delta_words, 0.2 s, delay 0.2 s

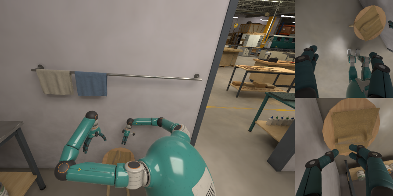R -165 1025 1034, -25 96 -16, 1 -16 -99, 26, tips 0 -22 146, 12 21 147, -12 21 147. L -306 735 702, 0 100 0, 68 0 73, 126, tips 0 75 145, 12 -74 147, -12 -74 147. Camera 1651, 3 45 89, 100 -7 0

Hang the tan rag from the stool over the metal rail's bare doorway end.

R left 33 down 69 away 2 tipnear 1 ccw 1 open 1t500500500i500500500m500500500 L right 0
